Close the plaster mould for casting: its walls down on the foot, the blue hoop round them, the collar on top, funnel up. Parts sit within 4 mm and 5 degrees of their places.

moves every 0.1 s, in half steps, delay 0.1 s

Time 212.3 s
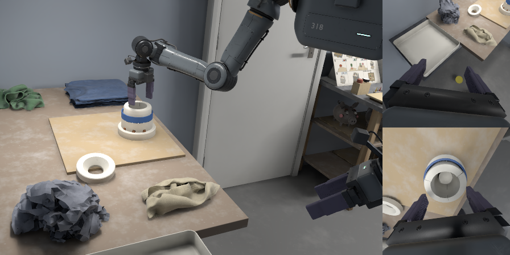C524 R457641622500600500557500582093e529596588 L569608415430567525546514588094e682538431

R456522533
R476540517
R491550507
R500546500
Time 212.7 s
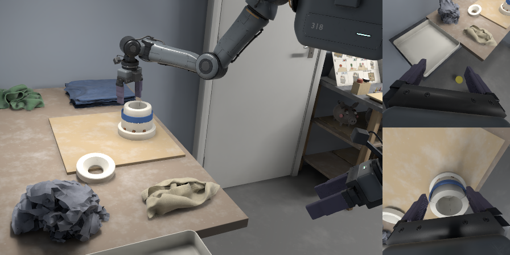C524 R448647628501600500558499582093e527593600 L569608415430567525546514588094e682538431

R502534498
R502526498
R506524499
R510524497
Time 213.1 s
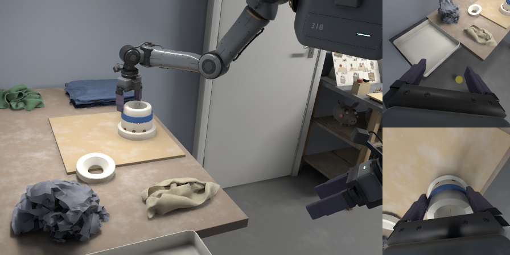C524 R448653628500600500558500582093e529593603 L569608415430567525546514588094e682538431

R515532494
R517532494
hold
hold
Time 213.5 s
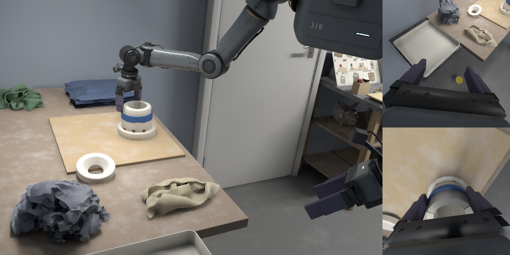C524 R448654628500600500558500582093e529593603 L568608415430567525545514588094e682538431

R513510496
R508486497
R500458500
R490434497502502502466
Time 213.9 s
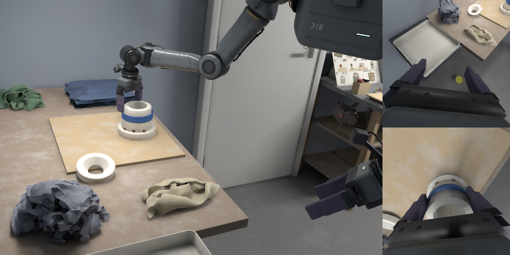C524 R449652628501600500557500582094e528594600 L569608415431567525546514588094e682539431

R491444473502504502500
R497468445500508502500
R498488419502512502500
R496498405503516504500
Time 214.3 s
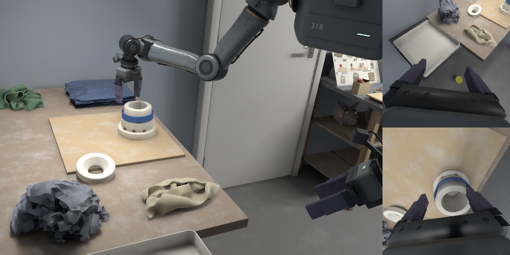C524 R448641620498600501561500579082e527595590 L569608415431567525546514588094e682538431

R495506397503520504500
R495508397503522504500
R495508399503522506500
R495508399503522506500
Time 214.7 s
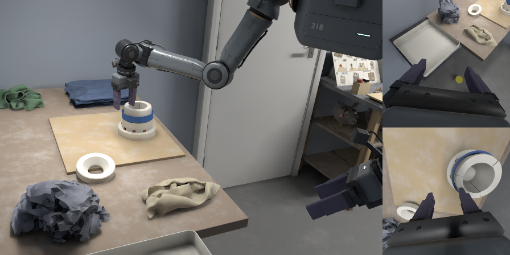C524 R447642597495600505573500569060e534598584 L569608415431567525546514588094e682538431

R495508399503522506500
R495508397503524506500
R497508399503524504500
R495510399505524505500
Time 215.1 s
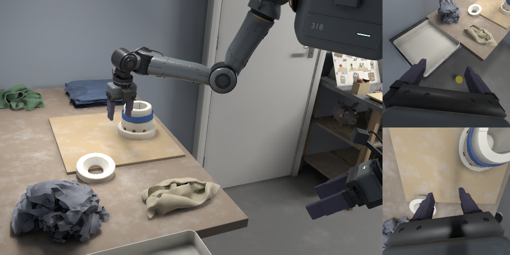C524 R446644574492599509584502555060e535599583 L569608415431567525546514588094e682538431

R495508399505522505500
R497512401505522505500
R496524405503522504500
R495542413503520504500
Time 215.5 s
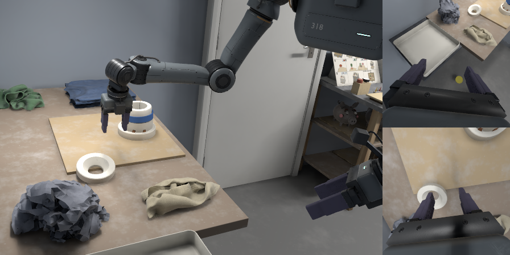C524 R445647552490598515592503539060e529596580 L569608415430567525546514588094e682538431

R496562439503518504500
R496576467504514502500
R497568490502510502500
R498546500
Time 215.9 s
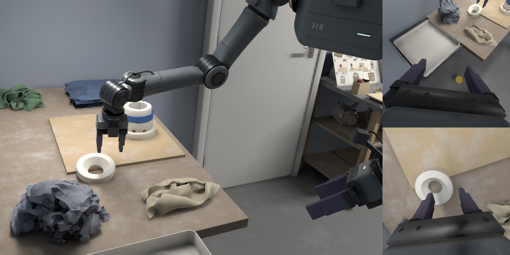C524 R444661541490597520596504528060e523592578 L569608415431567525546514588094e682538431

R500526502500502500500
hold
hold
hold
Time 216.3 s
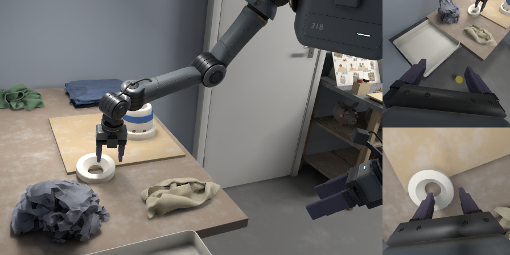C524 R444665541490597520597504526060e522591578 L569608415430567525546514588094e682538431

R499522504500498500500
R497542506
R497550510
R497546510
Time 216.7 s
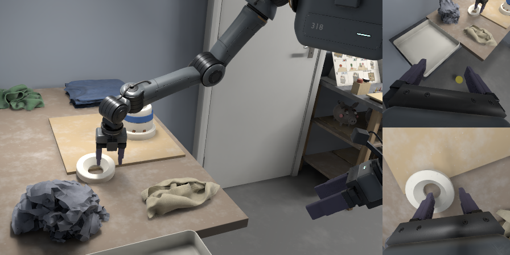C524 R443671542490597520596504526060e520590577 L569608415431567525546514588094e682538431

R497540508
R498528504
R498514504
hold
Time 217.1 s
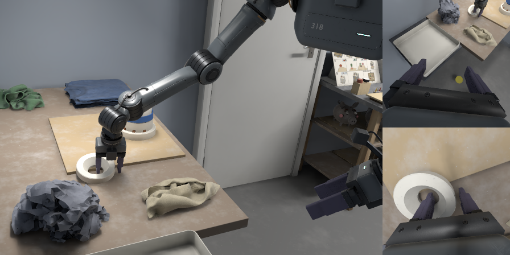C524 R443679543490597520596504526060e518588575 L569608415430567525546514588094e682538431

hold
R500500500500500500460
R500502500500500500460
R500500500500500500460
hold
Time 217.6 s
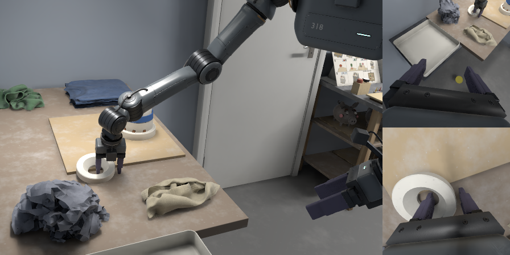C524 R443679544490597520596504526056e518588575 L569608415431567525546514588094e682538431

R500500500500500500460
R500500500500500500490
R500502500500500500490
R500502500500500500490
hold
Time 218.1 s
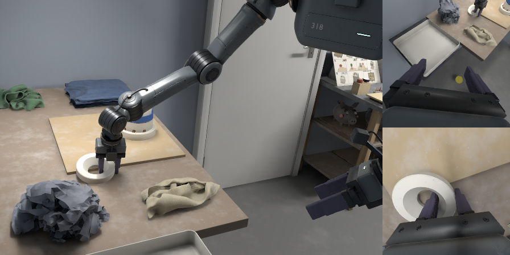C524 R443679544490597520596505526042e518588576 L569608415431567525546514588094e682538431

hold
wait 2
R500478500
R502454500
R503428510496506499500
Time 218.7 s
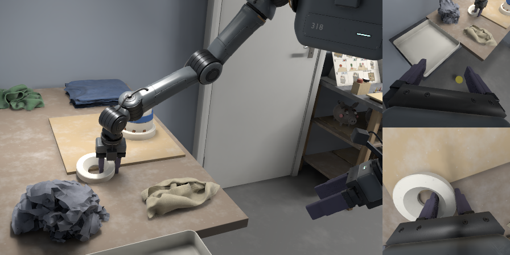C524 R443676544490597520596504526041e520590577 L569608415431567525546514588094e682538431

R507412521494510499500
R513414544494514499500
R520426563494516501500
R528444580494516501500
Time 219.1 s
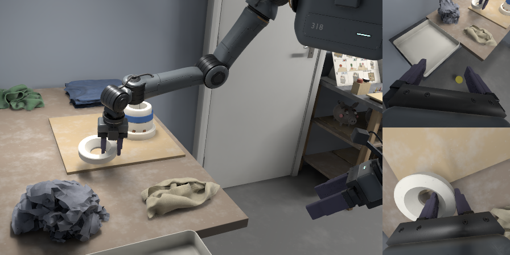C524 R445658550492598517598505518040e530596583 L569608415431567525546514588094e682538431

R531460591494516499500
R530468595494518499500
R530470595494518501500
R532472593494518501500
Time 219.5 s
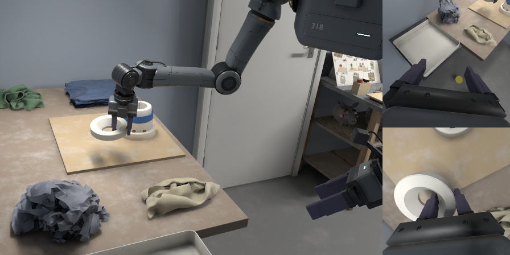C524 R452649570493599512600506505040e542601586 L569608415431567525546514588094e682538431

R531472593494518501500
R529470592494518503500
R531470593494518503500
R531470593494518501500
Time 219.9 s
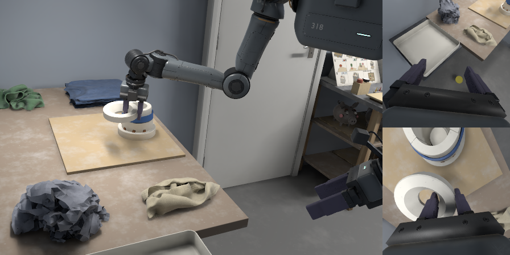C524 R459643591493599508599507491040e550604583 L569608415431567525546514588094e682538431

R529472590494516501500
R527478586496514503500
R526488580496512503500
R520504563498510502500
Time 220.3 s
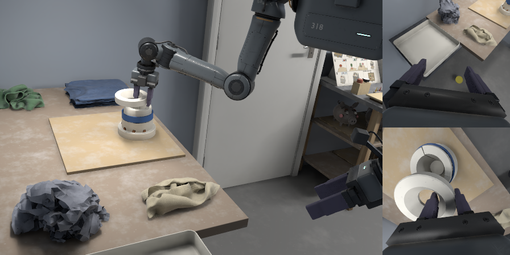C524 R466638610493600504598508479040e551604580 L569608415431567525546514588094e682538431

R511516542498508502500
R505524521
R501522506
R500514500
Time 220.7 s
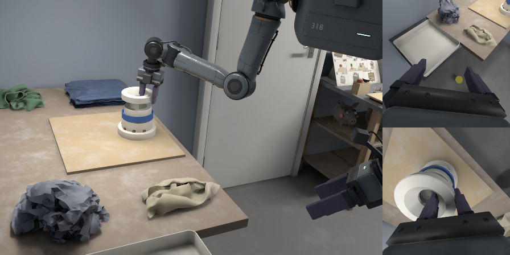C524 R468642618492600502596508475040e552604582 L569608415431567525546514588094e682538431

hold
hold
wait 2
R500502502500502502500
R500506502
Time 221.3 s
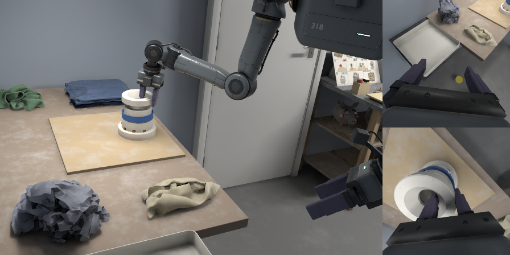C524 R468644618492600502596508475040e552604582 L569608415431567525546514588094e682538431

R500510502
R498510502
R498512502
R498514500
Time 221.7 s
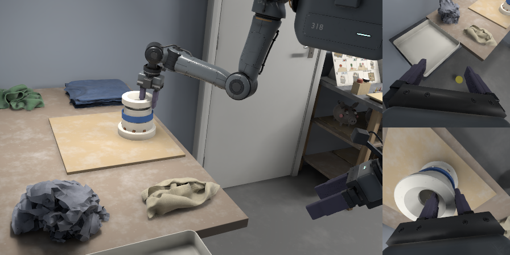C524 R468646619492600502596508474040e553604583 L569608415431567525546514588094e682538431

R500514500
R500512500
R500506500
R500502500498502500500
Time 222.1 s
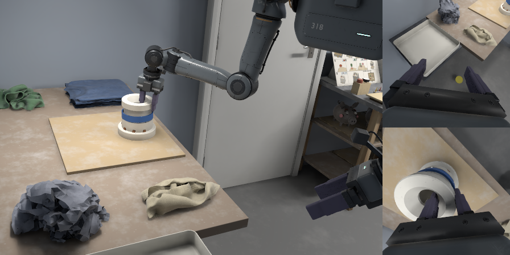C524 R468649618492600502596509474040e554604584 L569608415431567525546514588094e682538431

hold
R500500500500500500500
hold
R500500502498500498517
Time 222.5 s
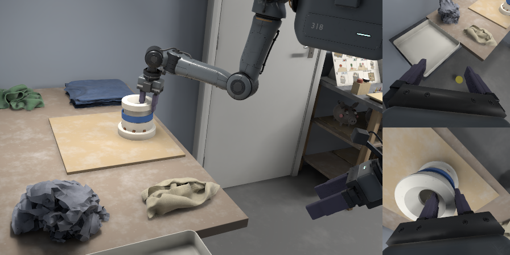C524 R468649618491600502596509474040e554604584 L569608415431567525546514588094e682538431

hold
R500502500
R500502500500500500500
hold
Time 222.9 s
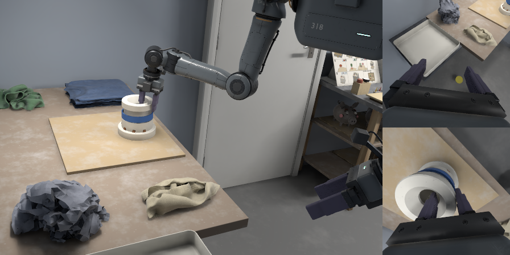C524 R468650619492600502596508474057e554604584 L569608415431567525546514588094e682538431

hold
hold
hold
R502478500
R504456499
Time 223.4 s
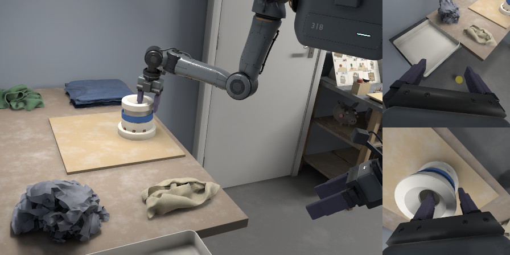C524 R468648619492600502596508474057e553604583 L569608415431567525546514588094e682538431

R506444499504490499500
R508446499509482495500e496500499
R504466501506488497500e506502513
Re516504520
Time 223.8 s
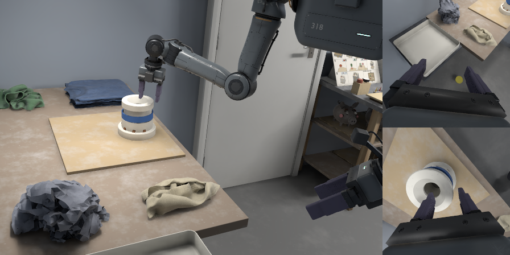C524 R469637618493600505598508482057e552604582 L569608415430567525546514588094e682539431

Re517504524
Re517502524
Re515502526
Re513500526
